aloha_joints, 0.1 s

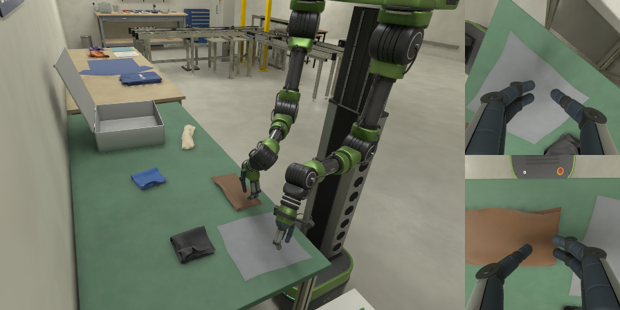R joints -41 17 70 -35 -111 -60, 455 19 56, 0 -4 -100, -8 100 -4, 31, tips 0 -25 145, 12 23 147, -12 23 147. L joints 11 -1 99 -13 -60 -160, 512 327 92, 0 0 -100, 88 48 0, 24, tips 0 21 145, 12 -20 146, -12 -20 147. Torso joints 738. Base. Camera 1000 828 817, -42 -75 -51, -88 47 4
[0.193, -0.019, 1.736, -0.225, -1.055, -2.786, 0.19, 0.000, 0.021, 0.145, 0.012, -0.020, 0.146, -0.012, -0.020, 0.147, -0.714, 0.293, 1.229, -0.618, -1.937, -1.041, 0.24, 0.000, -0.025, 0.145, 0.012, 0.023, 0.147, -0.012, 0.023, 0.147, 0.738, 0.000, 0.000, 0.000]

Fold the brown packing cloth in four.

[0.201, -0.007, 1.724, -0.229, -1.055, -2.785, 0.19, 0.000, 0.021, 0.145, 0.012, -0.020, 0.146, -0.012, -0.020, 0.147, -0.723, 0.352, 1.118, -0.576, -1.939, -0.941, 0.24, 0.000, -0.025, 0.145, 0.012, 0.023, 0.147, -0.012, 0.023, 0.147, 0.738, 0.000, 0.000, 0.000]
